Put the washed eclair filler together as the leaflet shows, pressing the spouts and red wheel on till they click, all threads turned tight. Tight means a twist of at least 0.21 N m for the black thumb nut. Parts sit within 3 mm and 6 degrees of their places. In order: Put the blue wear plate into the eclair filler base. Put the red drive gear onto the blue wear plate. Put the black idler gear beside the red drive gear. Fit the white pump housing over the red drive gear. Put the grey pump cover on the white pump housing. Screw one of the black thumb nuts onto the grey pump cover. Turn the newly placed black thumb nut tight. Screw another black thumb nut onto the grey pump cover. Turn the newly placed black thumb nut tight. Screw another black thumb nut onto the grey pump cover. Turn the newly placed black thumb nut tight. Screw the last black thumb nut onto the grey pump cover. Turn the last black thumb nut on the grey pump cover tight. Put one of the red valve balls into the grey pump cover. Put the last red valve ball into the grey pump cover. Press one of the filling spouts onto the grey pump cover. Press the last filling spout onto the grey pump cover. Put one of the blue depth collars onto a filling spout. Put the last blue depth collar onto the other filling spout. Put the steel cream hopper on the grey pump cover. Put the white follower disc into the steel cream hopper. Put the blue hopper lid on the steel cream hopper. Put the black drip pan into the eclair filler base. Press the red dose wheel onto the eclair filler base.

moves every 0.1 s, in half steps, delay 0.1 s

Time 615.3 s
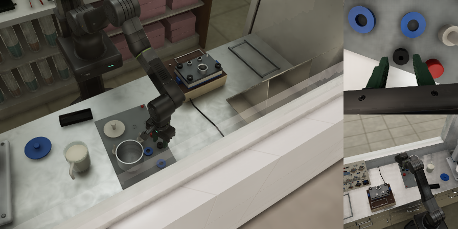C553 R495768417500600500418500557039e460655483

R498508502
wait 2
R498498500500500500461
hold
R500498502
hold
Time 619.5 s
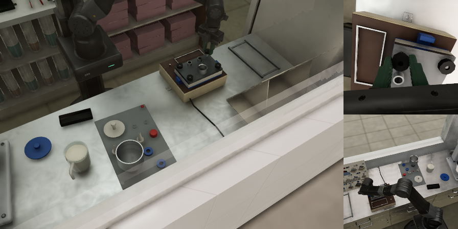C553 R548740528500600500576501436026e471633548

R498510500
R498508500
R498508500
R498508500
R498506500
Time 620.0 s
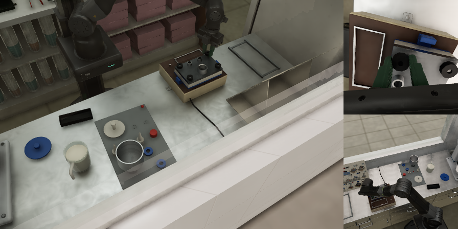C553 R548743528499600500576501435026e473634548

R498504502
R498498500
hold
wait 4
R498498502500548500500
R498498502498594500500
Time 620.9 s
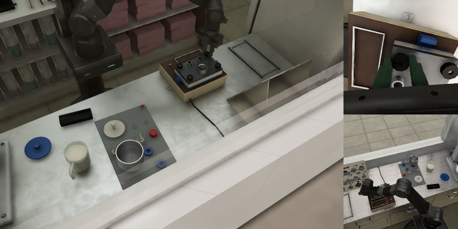C553 R548743528499600500576501435026e473634548

R498498502498610500500
R498498502500612500500
R498498502498614500500
R498498500498612500500
R498498500498612500500
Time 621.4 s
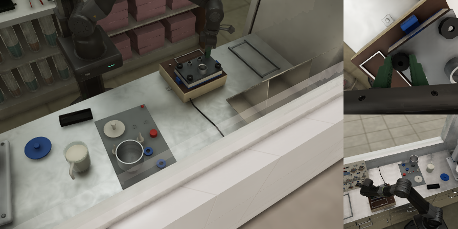C553 R548743528499600500488500401026e473634548

R496498500498612500500
R496498500498612500500
R496498502498612500500
R496498502498614500500
R496498502498614500500
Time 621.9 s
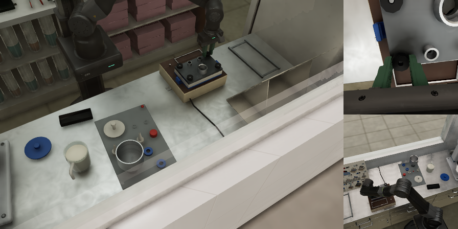C553 R548743528500600500408500461026e473634548

R496498500498612500500
R496498500498612500500
R496498502498612500500
R496498502498612500500
R496498502498612500500
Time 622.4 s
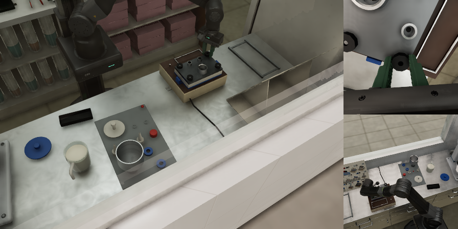C553 R549743528500600500421500562026e473634548

R496498502498606500500
R496498502498566500500
hold
R496498502500504502500
hold
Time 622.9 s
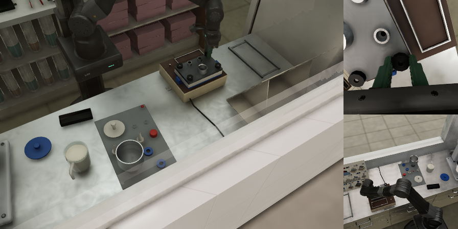C553 R549744528500600500481500598026e473634548

hold
R496498502500498500510
R496498502500498500509
hold
hold
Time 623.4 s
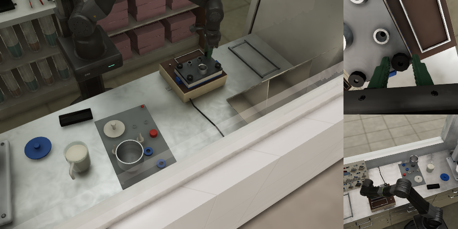C553 R548744528500600500482500598036e473634548

R498498500498492500500
R498498500500452500500
R496498502500408502500
R496498500500388500500
R496500500500386500500
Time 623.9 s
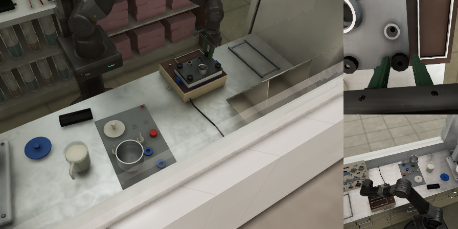C553 R548743528500600499439500580035e473634548

R496498500500386500500
R498498500502384502500
R498498500502384502500
R498500500500386500500
R496498500500386500500
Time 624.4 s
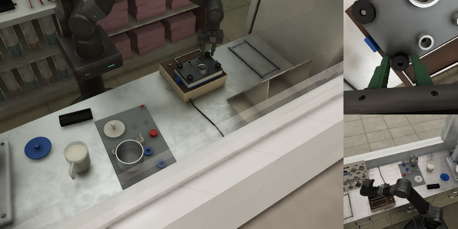C553 R548744528499600500401499484035e473635548

R496498500500384500500
R498498500502384500500
R498498500502384500500
R498498500500386500500
R498498500500386500500
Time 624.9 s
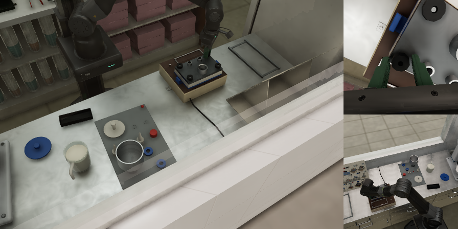C553 R548744528500600500469500405035e473634548

R498498500500384500500
R498498500500384500500
R498498502500386500500
R498498502500386500500
R498498500500384500500
